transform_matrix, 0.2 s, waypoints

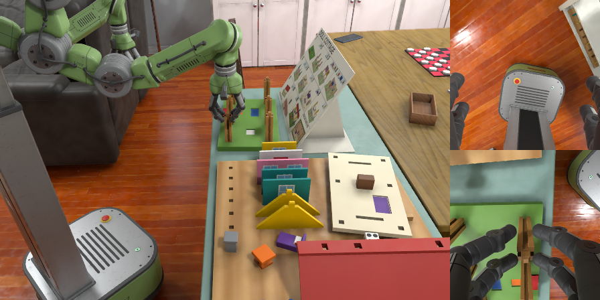R 407 -419 126, 9 10 -99, -67 75 1, 16, tips 18 -16 147, 18 16 147, -18 16 147, -18 -16 146. L 400 124 128, 0 0 -100, 17 -98 0, 126, tips 18 74 147, 18 -74 147, -18 -74 147, -18 74 147. Base. Camera -277 -1128 679, 56 60 -57, 71 -71 -4
right matrix: -0.740 -0.666 0.093 0.407 -0.659 0.746 0.096 -0.419 -0.133 0.010 -0.991 0.126; gripper: 0.016; thumb: 0.018 -0.016 0.147; index: 0.018 0.016 0.147; middle: -0.018 0.016 0.147; ring: -0.018 -0.016 0.146
left matrix: 0.985 0.173 -0.002 0.400 0.173 -0.985 -0.002 0.124 -0.002 0.002 -1.000 0.128; gripper: 0.126; thumb: 0.018 0.074 0.147; index: 0.018 -0.074 0.147; middle: -0.018 -0.074 0.147; ring: -0.018 0.074 0.147
base: 0.000 0.000 0.000

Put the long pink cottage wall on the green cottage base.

right matrix: -0.745 -0.660 0.097 0.406 -0.654 0.752 0.089 -0.421 -0.132 0.003 -0.991 0.140; gripper: 0.015; thumb: 0.018 -0.015 0.147; index: 0.018 0.015 0.146; middle: -0.018 0.015 0.146
